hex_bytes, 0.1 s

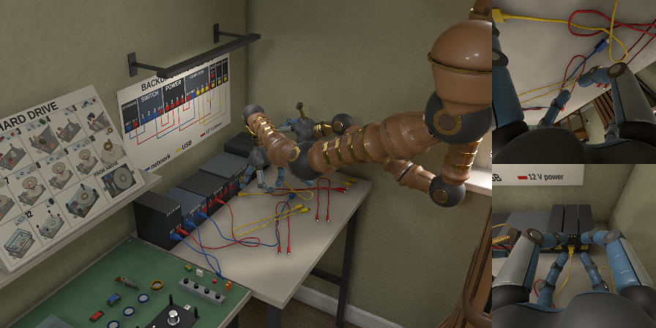R 127 843 1698, -77 44 46, 63 64 44, 42, tips 0 -31 179, 32 0 179, 0 31 179, -31 0 179. L 105 933 1481, 29 94 -19, 53 1 85, 27, tips 0 24 163, 146 0 157, 0 -23 163, -146 0 158. Base. Camera 1011, 0 49 87, 100 0 0

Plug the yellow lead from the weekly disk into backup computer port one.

800800800800800800C8B80080080080080080080080080080080080082D805858800800800DD0800800800800800800800800800800800800800800800
